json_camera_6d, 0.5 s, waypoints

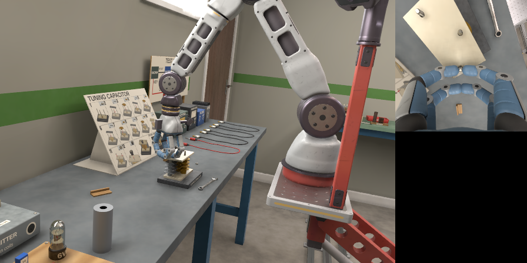R -104 89 1147, -10 97 23, 63 24 -74, 5, tips 19 -11 131, 18 10 131, -18 6 129, -18 -6 129. Base. Camera 442, 9 -97 -22
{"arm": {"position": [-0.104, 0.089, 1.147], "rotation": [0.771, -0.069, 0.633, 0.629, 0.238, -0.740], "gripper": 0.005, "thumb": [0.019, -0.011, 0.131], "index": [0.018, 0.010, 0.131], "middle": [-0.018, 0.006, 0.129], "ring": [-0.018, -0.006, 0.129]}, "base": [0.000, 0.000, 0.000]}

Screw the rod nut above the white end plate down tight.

{"arm": {"position": [-0.104, 0.088, 1.150], "rotation": [0.855, -0.030, 0.518, 0.508, 0.246, -0.825], "gripper": 0.000, "thumb": [0.019, -0.001, 0.124], "index": [0.018, -0.007, 0.120], "middle": [-0.018, -0.007, 0.121], "ring": [-0.018, 0.007, 0.121]}, "base": [0.000, 0.000, 0.000]}
